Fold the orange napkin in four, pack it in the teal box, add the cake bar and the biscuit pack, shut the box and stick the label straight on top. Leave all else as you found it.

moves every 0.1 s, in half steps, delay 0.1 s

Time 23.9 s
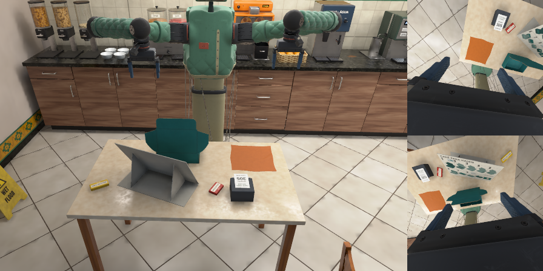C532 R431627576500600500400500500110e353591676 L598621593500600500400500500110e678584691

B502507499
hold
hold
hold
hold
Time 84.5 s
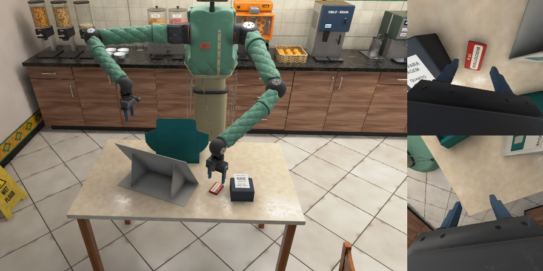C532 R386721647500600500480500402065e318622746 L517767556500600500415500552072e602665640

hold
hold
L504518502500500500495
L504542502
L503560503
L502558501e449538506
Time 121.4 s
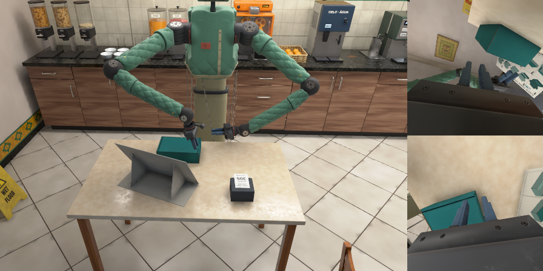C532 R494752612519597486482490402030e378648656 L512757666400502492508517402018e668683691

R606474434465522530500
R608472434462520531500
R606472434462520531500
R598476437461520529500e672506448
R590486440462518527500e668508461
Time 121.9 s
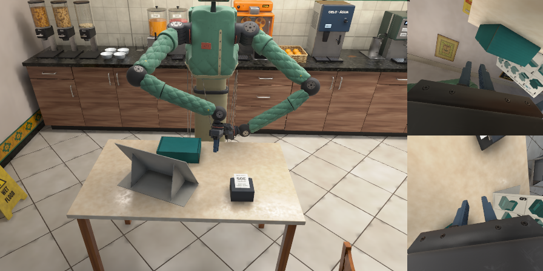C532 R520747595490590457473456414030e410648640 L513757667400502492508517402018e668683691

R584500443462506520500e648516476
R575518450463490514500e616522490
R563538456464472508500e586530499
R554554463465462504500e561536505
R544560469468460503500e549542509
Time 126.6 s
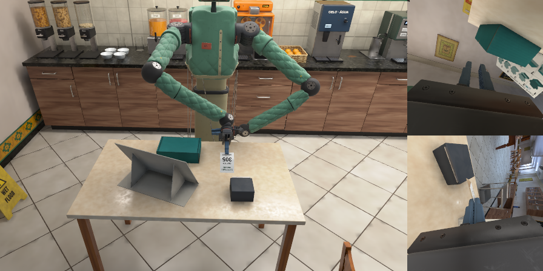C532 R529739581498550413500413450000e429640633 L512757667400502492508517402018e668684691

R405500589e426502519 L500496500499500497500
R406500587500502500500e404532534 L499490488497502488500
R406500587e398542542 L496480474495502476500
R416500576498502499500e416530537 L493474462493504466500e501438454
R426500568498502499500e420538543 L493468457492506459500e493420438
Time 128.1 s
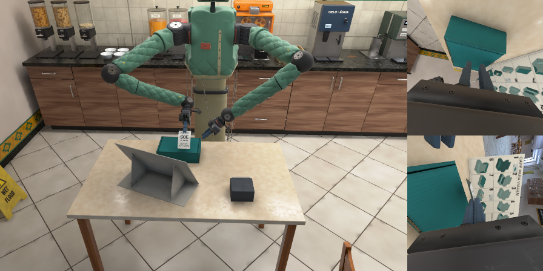C532 R468740637495550414497413450000e361657672 L496748635433574501498499400018e632626643

R466498537e463504545 L464502473497506481500
R482496525 L481500485499504488500
R492496514 L492498494499502493500
L498500499
hold
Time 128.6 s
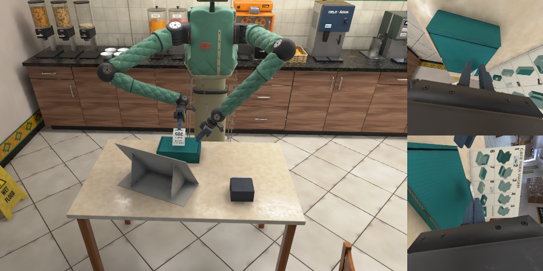C532 R461740644495550413497413450000e352658683 L489749629443582502494498400018e604608633

hold
R501498503
hold
hold
R505498504
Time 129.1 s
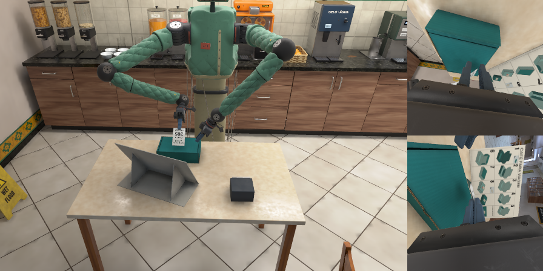C532 R461740644495550413497413450000e351658684 L488749629443582502494498400018e602608633

hold
hold
hold
hold
R502510501 L501498507
R502522501
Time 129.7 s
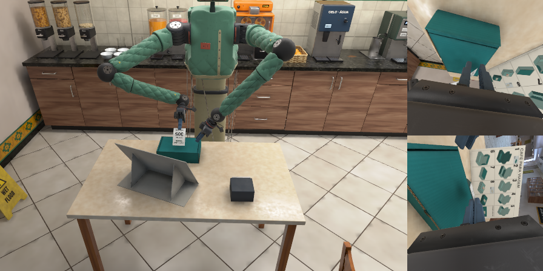C532 R461740644495550414497413450000e352659683 L489749629443582502494498400018e603608633

R504528502 L497500507
R504528502 L486502507
R503528508e514514493 L461506509
R502528516e514514493 L435508513
R501530518 L419510514
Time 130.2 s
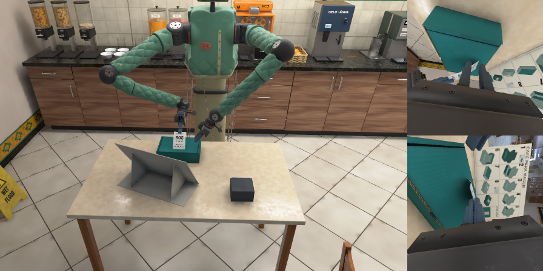C532 R462748645495550413497413450000e354664683 L483750629443582502494498400018e598612632

R502528516 L422512513
R503528517e502530514 L421512515e439544490
R504528515e498536525 L431512513e457558494
R503524512e499530522 L449516510e472562499
R504520511 L470522508e484562502
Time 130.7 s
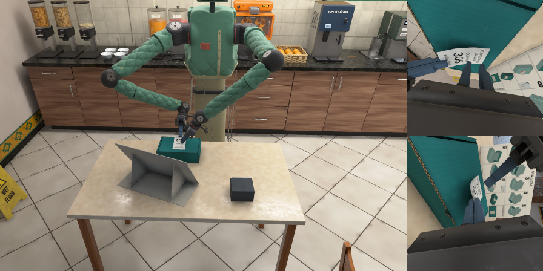C532 R462756648495550414497413450000e355670686 L464753631443582502493498400018e590624630

L487530505e498568505
R503502503 L498534504e508564508
L502530505e503556508
L500520504e499540506
L500508504
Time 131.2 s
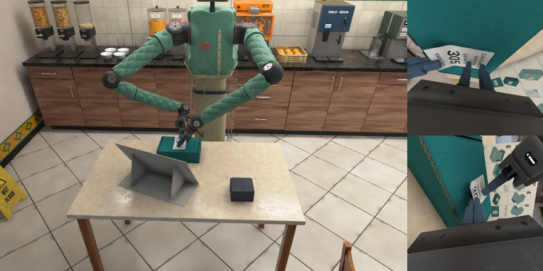C532 R462759649495550414497413450000e355673687 L459761632443582502493498400018e592641632

L502506505
hold
hold
R501496503500500500513
hold
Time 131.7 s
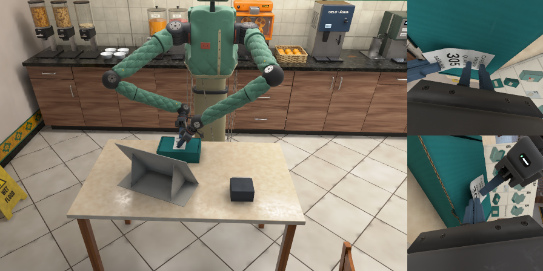C532 R462759649495550413497413450000e355673687 L459762632443582502494498400018e593643633

hold
hold
R502496510
R504494521
R503492532
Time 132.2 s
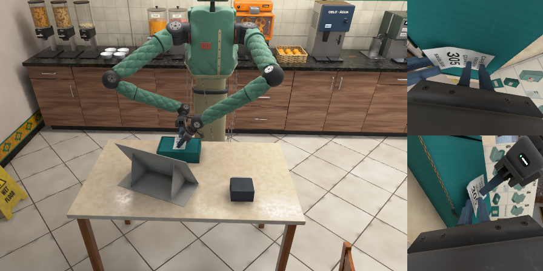C532 R462759650495550414497413450013e355673687 L459762632442582502494498400018e593644633

R503490538
R501476538
R497458536e486486507
R475448526e468464518
R440450511e434448560
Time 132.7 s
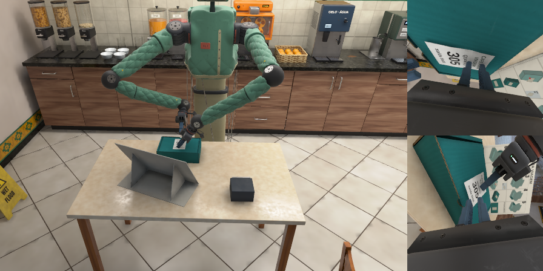C532 R461754659495550414497413450013e353673690 L459762632442582502494498400018e594644633

R409456497e408434599
R394462492e410422609
R387460489e418406606
R388460487
R394462488
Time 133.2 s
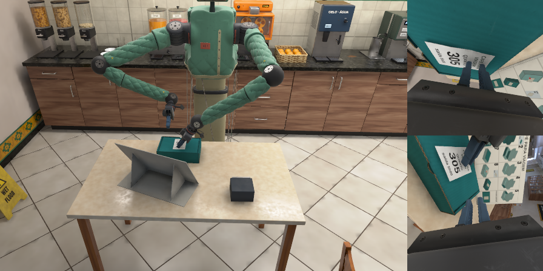C532 R438743658495550414497413450013e332655714 L459762632443582502494498400018e594643633

R397462489
R412468491
R429474492
R448480494
R467486496
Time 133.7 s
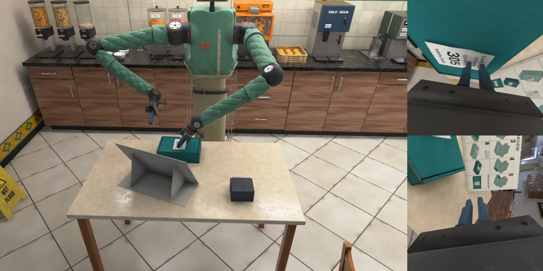C532 R412735656495550414497413450013e320636743 L459762632442582502494498400018e594644633

R485492500
hold
R502496501
hold
hold
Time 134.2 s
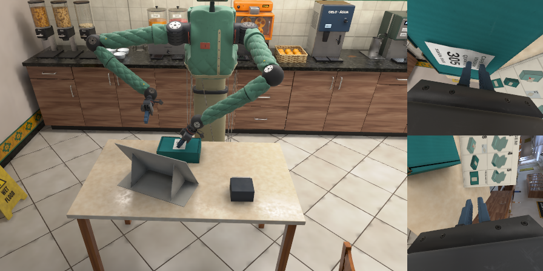C532 R407733655495550414497413450013e319633749 L459762632442582502494498400018e594643633

R501498503
L501500503
L500486504
L500470509
L504466530
L507474553e514508504
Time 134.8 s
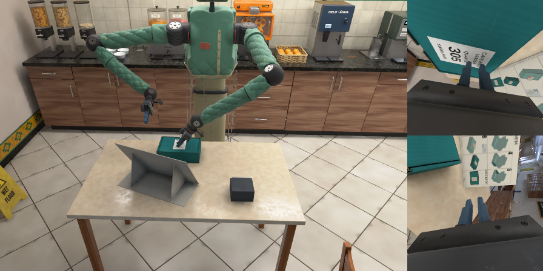C532 R407733655495550414497413450013e319633749 L459760632443582502494498400018e594642633

L507484569e515524507
L505494562e508532508
L505516542e499532506
L502530521e489528504
L500534509e484522502
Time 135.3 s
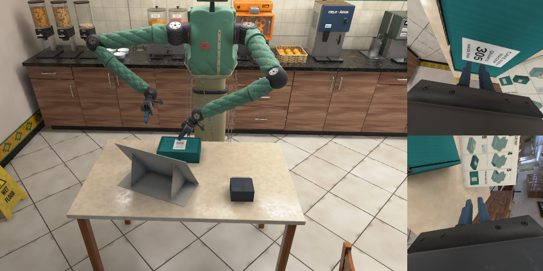C532 R407733655495550413497413450013e319633749 L460757645443582502494498400018e600649635

L501524503e485512500
L504512502e486504498
L503504503
hold
hold
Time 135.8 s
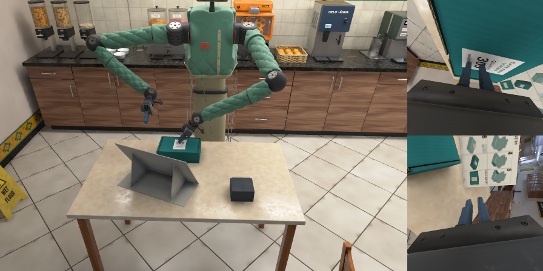C532 R407733655495550414497413450013e319633749 L460763646442582502494498400019e600653636

R502498501500500500540 L503484503
R502498501500500500540 L506460505
R503496503500500500540 L521434507e515446491
R503496503499500502540 L545424511e537432495
L582432517e569436507
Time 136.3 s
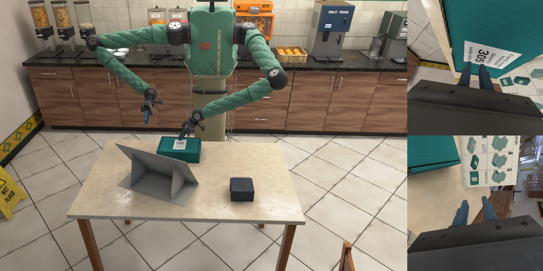C532 R407733655495550414497413450042e319633749 L461756646443582502494498400018e603648635

R503496503 L610448523e592444519
L625452525e606438528
L626454526e601436534
L625456525e598432539
L617460523e594434544
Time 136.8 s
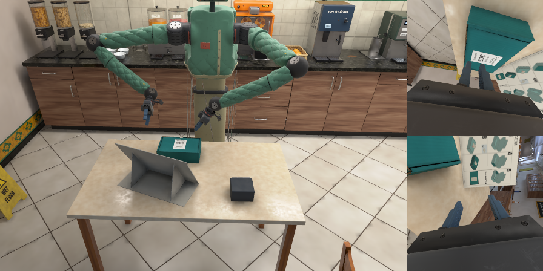C532 R407733655494550413498413450060e319633749 L490741651443582502494498400018e630633642

L602464521e589458551
L580472518e575482549
L558480513e556498540
L538486508e541510531
L519494506
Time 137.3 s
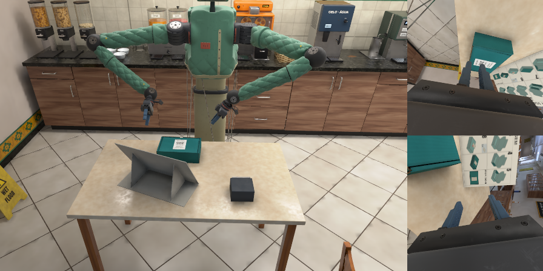C532 R407733655494550413498413450060e318633749 L513732655443582502494498400018e655626656

hold
hold
hold
hold
hold
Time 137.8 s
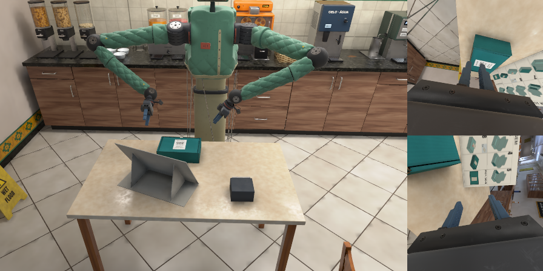C532 R407733655494550413498413450060e319633749 L516732656443582502494498400018e658627659

L505496504
R505496502 L506496505
hold
hold
R501496503
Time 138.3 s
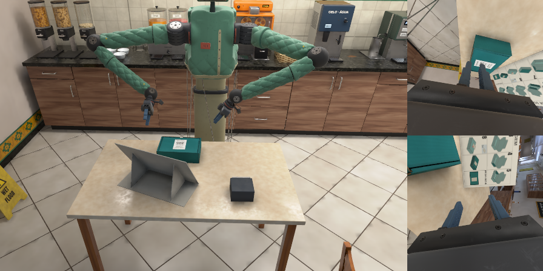C532 R407733655494550413498413450060e319633749 L516732656443582502494498400018e659627660

hold
L501498503500500500540
L503498503500500500540
L503498503500500500540
L501498503500500500522
hold
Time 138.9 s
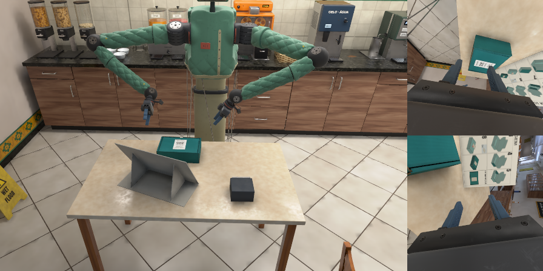C532 R407733655494550413498413450060e319633749 L516732656443582502494498400058e659627659

hold
hold
hold
hold
hold
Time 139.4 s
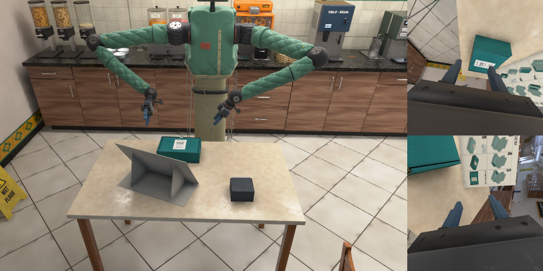C532 R407733655494550413498413450060e319633749 L516732656443582502494498400060e659627659

hold
hold
hold
hold
hold
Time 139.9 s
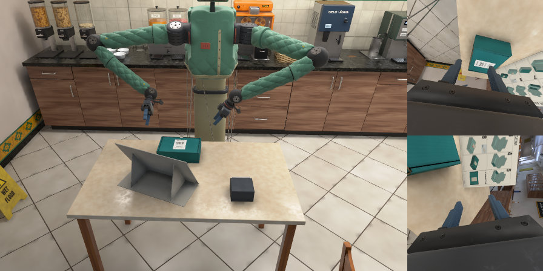C532 R407733655494550413498413450060e319633749 L516732656443582502494498400060e659627659

done
